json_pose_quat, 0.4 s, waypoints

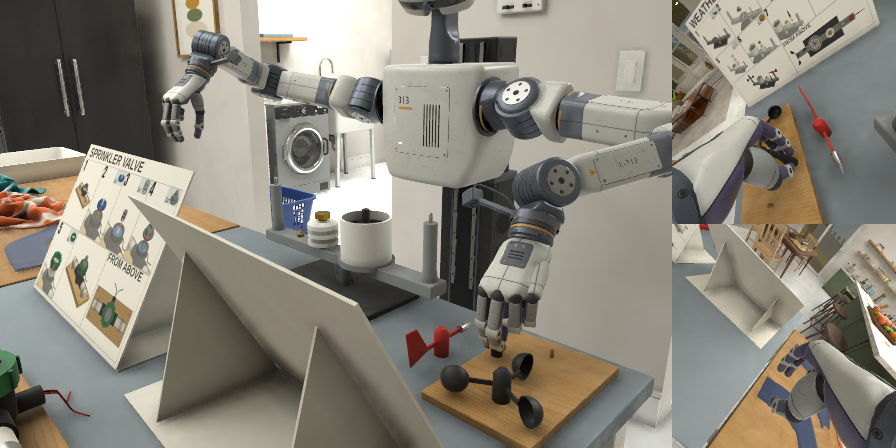R 520 -376 253, 0 0 -100, 98 17 0, 37, tips 15 21 124, 24 73 125, 7 73 125, -10 40 66, -22 39 59. L 510 457 41, 0 0 -100, -99 -17 0, 8, tips 15 -35 124, 24 -58 125, 6 -57 125, -10 -40 62, -20 -39 56. Camera 1124 820 417, -63 -72 -29, -74 67 -3
{"right": {"position": [0.520, -0.376, 0.253], "rotation": [0.002, 0.642, 0.766, -0.001], "gripper": 0.037, "thumb": [0.015, 0.021, 0.124], "index": [0.024, 0.073, 0.125], "middle": [0.007, 0.073, 0.125], "ring": [-0.010, 0.040, 0.066], "little": [-0.022, 0.039, 0.059]}, "left": {"position": [0.510, 0.457, 0.041], "rotation": [0.001, 0.766, -0.643, 0.000], "gripper": 0.008, "thumb": [0.015, -0.035, 0.124], "index": [0.024, -0.058, 0.125], "middle": [0.006, -0.057, 0.125], "ring": [-0.010, -0.040, 0.062], "little": [-0.020, -0.039, 0.056]}}

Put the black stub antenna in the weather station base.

{"right": {"position": [0.520, -0.375, 0.252], "gripper": 0.038, "thumb": [0.014, 0.020, 0.124], "ring": [-0.010, 0.041, 0.066], "little": [-0.021, 0.039, 0.059]}, "left": {"position": [0.509, 0.452, 0.096], "rotation": [0.000, 0.763, -0.646, 0.000], "gripper": 0.000, "thumb": [0.016, -0.045, 0.121], "index": [0.023, -0.052, 0.123], "middle": [0.006, -0.052, 0.123], "ring": [-0.009, -0.040, 0.058], "little": [-0.021, -0.039, 0.054]}}
